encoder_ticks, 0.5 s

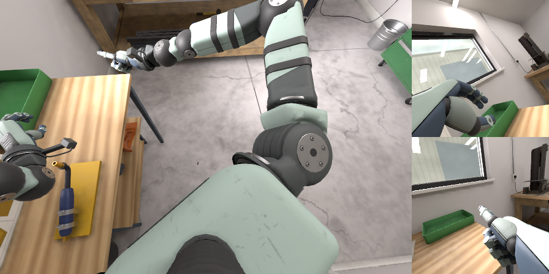R joints 112 45 52 103 -2 6 -9, 597 -57 1071, 9 85 -52, 100 -6 7, 0, tips 55 80 67, 19 34 50, 5 31 48, -10 29 45. L joints 143 6 9 131 14 71 21, 560 187 1082, 73 -19 -66, -69 -25 -68, 21, tips 13 -22 104, 20 -57 105, 6 -56 105, -8 -34 55. Torso joints 757. Base. Head -40 66. Camera 101 -29 1467, 31 -27 -91, -64 -76 1
3323,2558,2641,3217,2030,2122,1942,0,55,80,67,19,34,50,5,31,48,-10,29,45,3674,2120,2152,3535,2204,2854,2287,21,13,-22,104,20,-57,105,6,-56,105,-8,-34,55,757,0,0,2048,1592,2797

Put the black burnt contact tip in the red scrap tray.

3325,2560,2641,3221,2032,2124,1942,0,54,80,67,20,37,47,4,36,45,-10,31,41,3676,2121,2151,3539,2203,2856,2287,22,12,-22,104,20,-57,105,6,-56,105,-8,-34,55,757,-6,-119,1916,1592,2797
